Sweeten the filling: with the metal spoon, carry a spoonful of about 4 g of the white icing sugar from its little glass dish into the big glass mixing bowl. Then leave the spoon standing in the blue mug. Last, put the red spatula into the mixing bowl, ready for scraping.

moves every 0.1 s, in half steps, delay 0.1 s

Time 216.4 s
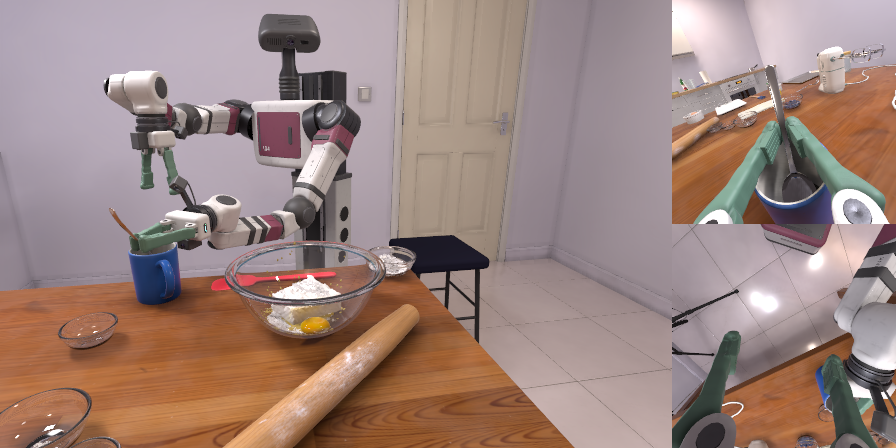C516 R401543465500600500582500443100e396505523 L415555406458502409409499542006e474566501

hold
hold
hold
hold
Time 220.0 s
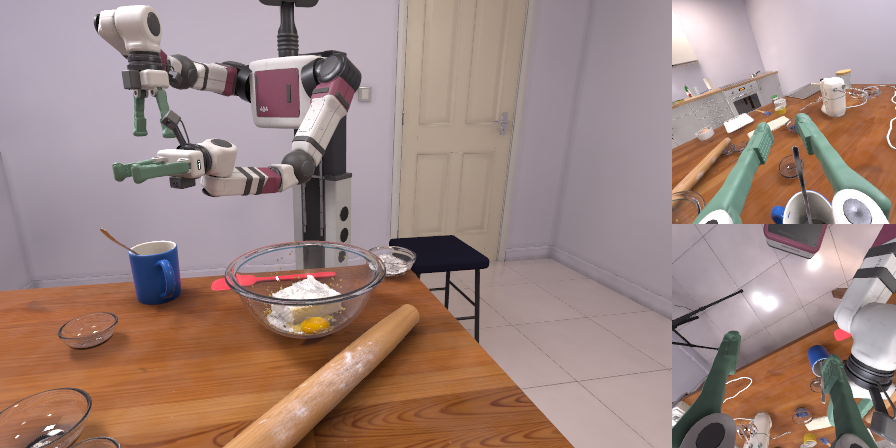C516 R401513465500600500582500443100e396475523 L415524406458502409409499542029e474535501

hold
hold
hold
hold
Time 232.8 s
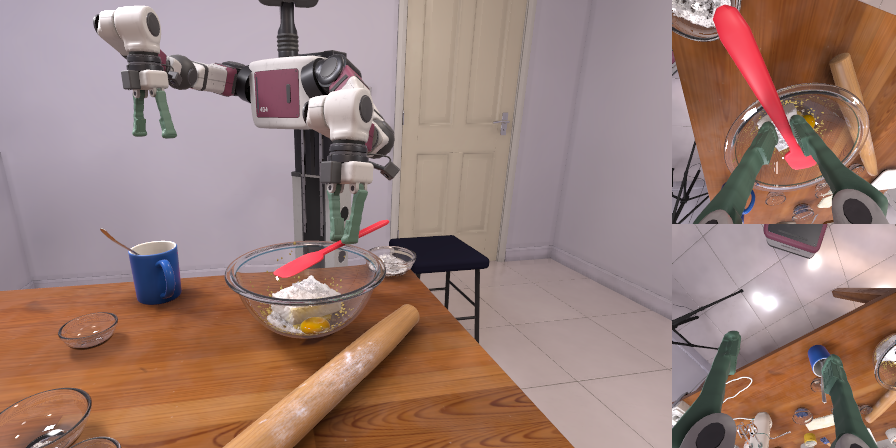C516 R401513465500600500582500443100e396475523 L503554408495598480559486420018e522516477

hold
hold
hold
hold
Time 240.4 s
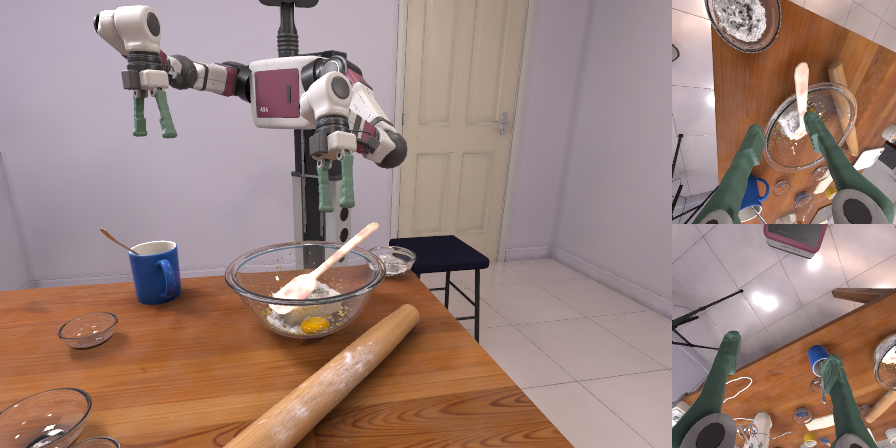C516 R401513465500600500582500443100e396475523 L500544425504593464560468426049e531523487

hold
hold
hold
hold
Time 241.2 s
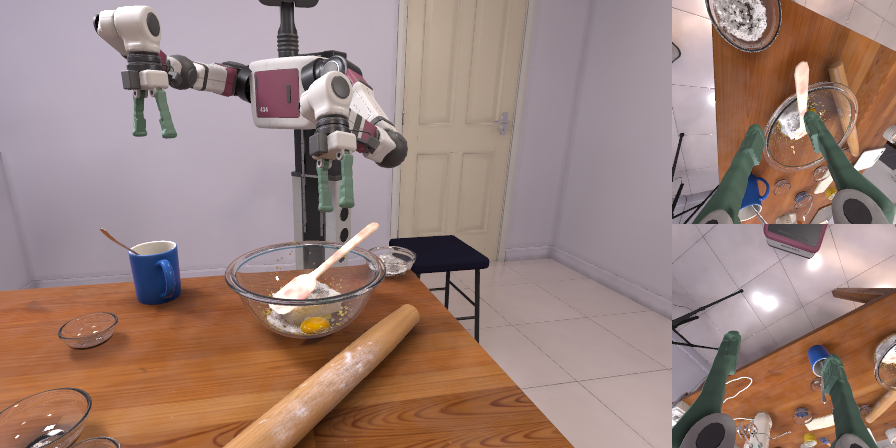C516 R401513465500600500582500443100e396475523 L500544425504593464560469426049e531523486

hold
hold
hold
hold
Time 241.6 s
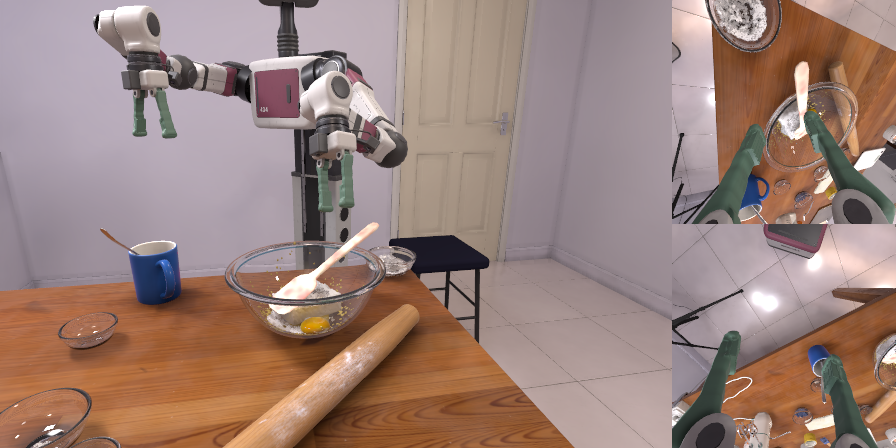C516 R401513465500600500582500443100e396475523 L500544425504593464560469426049e531523486

hold
hold
hold
hold
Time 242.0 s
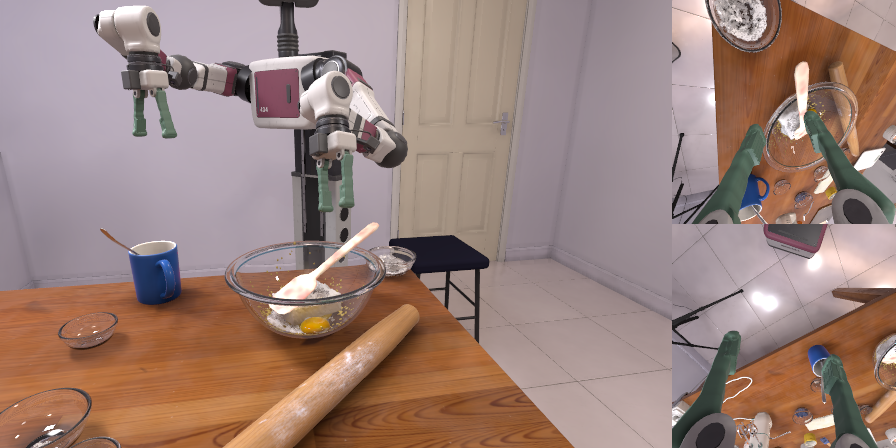C516 R401513465500600500582500443100e396475523 L500544425504593464560469426049e531523486

hold
hold
hold
hold
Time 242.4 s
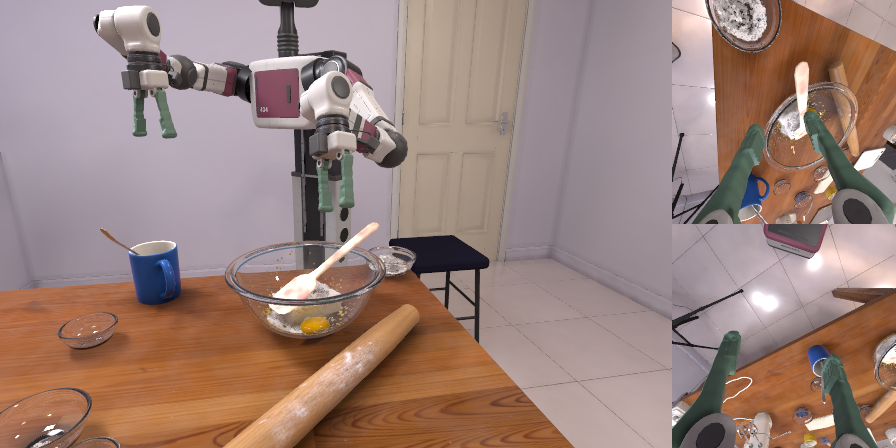C516 R401513465500600500582500443100e396475523 L500544425504593464560469426049e531523486

hold
hold
hold
hold
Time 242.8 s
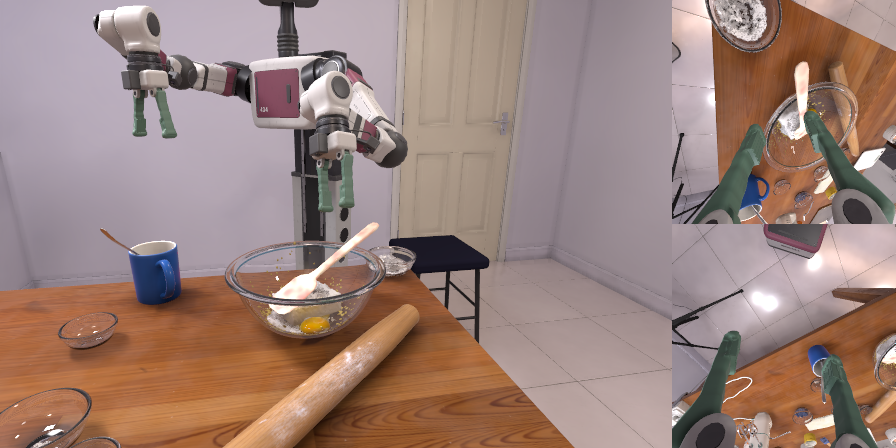C516 R401513465500600500582500443100e396475523 L500544425504593464560469426049e531523486

hold
hold
hold
hold
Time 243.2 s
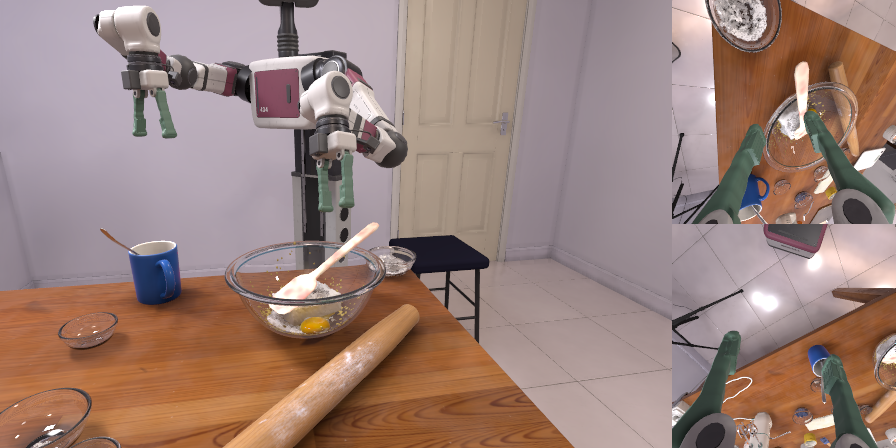C516 R401513465500600500582500443100e396475523 L500544425504593464560469426049e531523486

hold
hold
hold
hold
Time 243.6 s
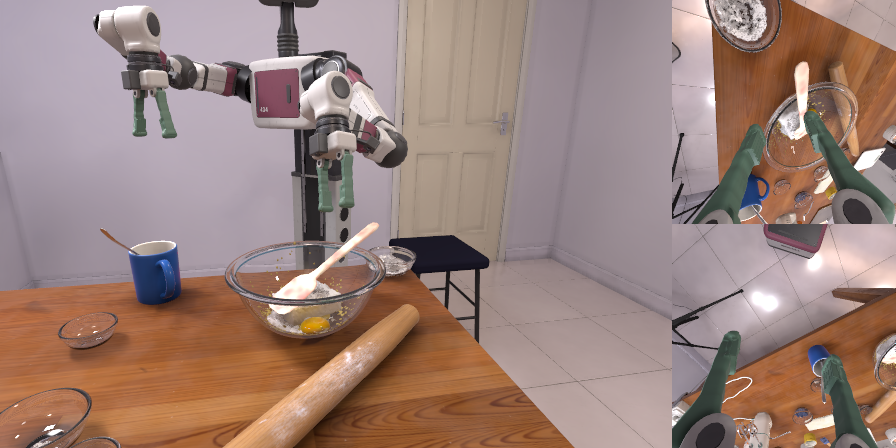C516 R401513465500600500582500443100e396475523 L500544425504593464560469426049e531523486

hold
hold
hold
hold
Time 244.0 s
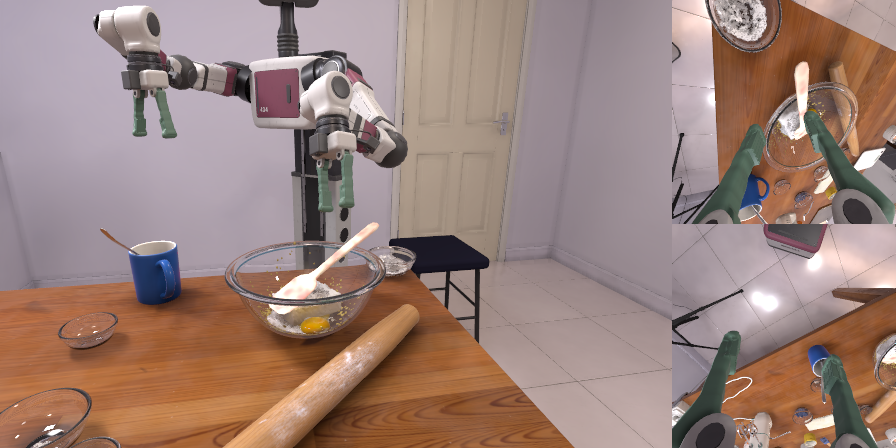C516 R401513465500600500582500443100e396475523 L500544425504593464560469426049e531523486

hold
hold
hold
hold
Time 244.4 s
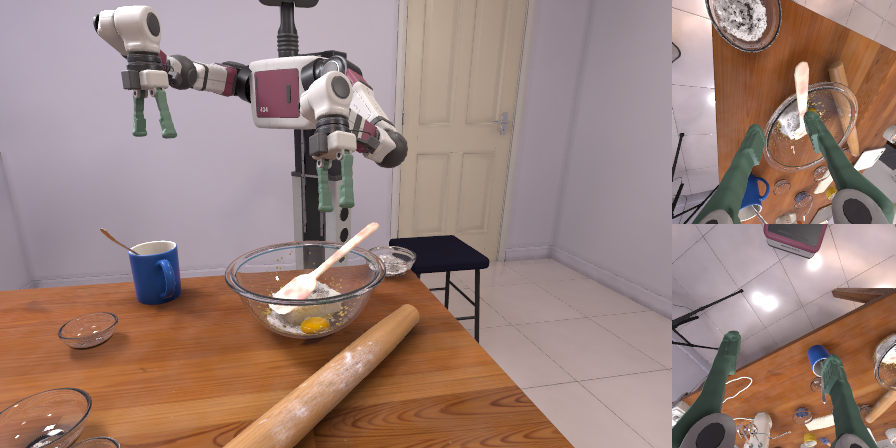C516 R401513465500600500582500443100e396475523 L500544425504593464560469426049e531523486

hold
hold
hold
hold
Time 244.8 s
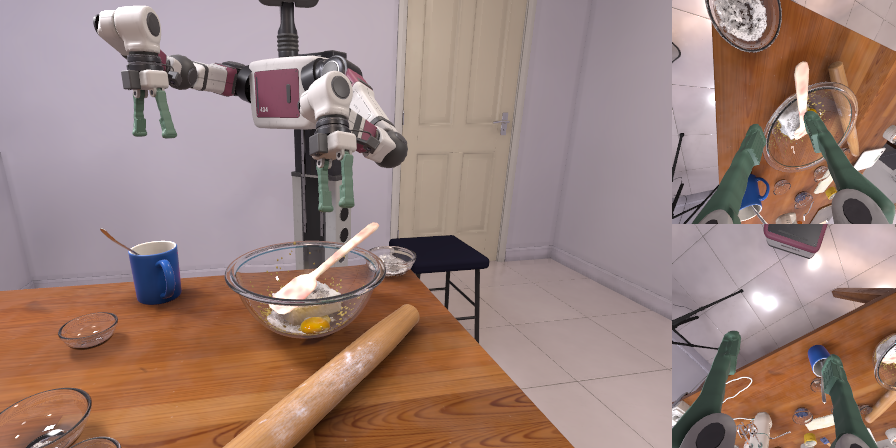C516 R401513465500600500582500443100e396475523 L500544425504593464560469426049e531523486

hold
hold
hold
hold
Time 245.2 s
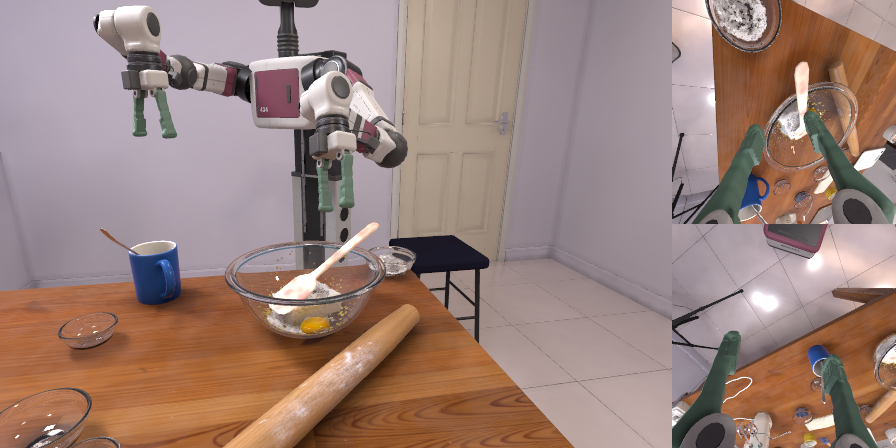C516 R401513465500600500582500443100e396475523 L500544425504593464560469426049e531523486

hold
hold
hold
hold
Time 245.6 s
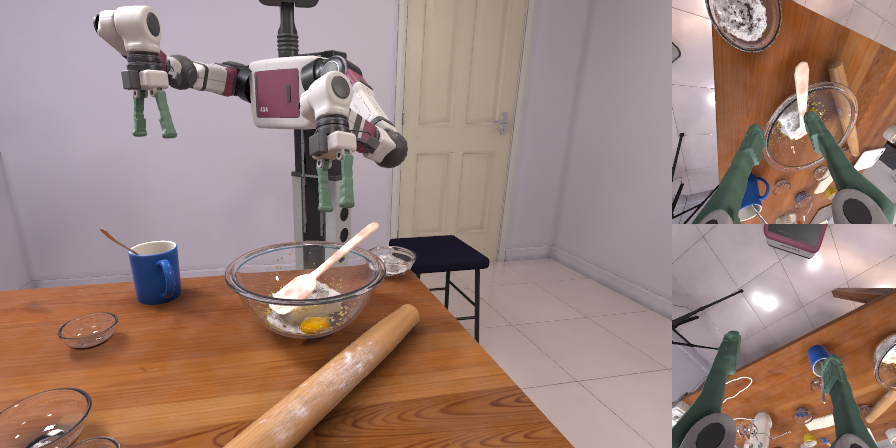C516 R401513465500600500582500443100e396475523 L500544425504593464560469426049e531523486

hold
hold
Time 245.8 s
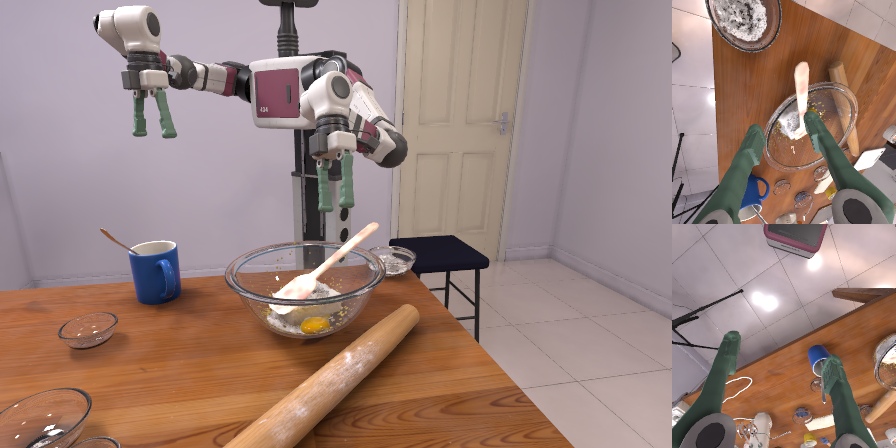C516 R401513465500600500582500443100e396475523 L500544425504593464560469426049e531523486

hold
hold
hold
hold
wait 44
done
